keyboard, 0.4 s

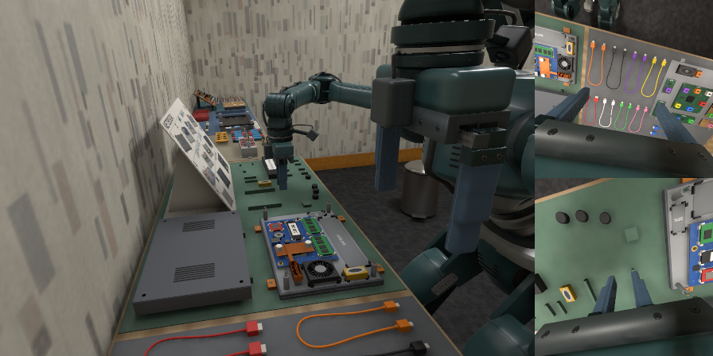R 22 345 823, 0 100 0, 13 0 -99, 26. L 132 141 274, 0 100 0, 15 0 -99, 110. Base. Camera 407, -2 37 93, 100 5 0

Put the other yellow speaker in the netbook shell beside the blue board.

R> a30 f1 w83
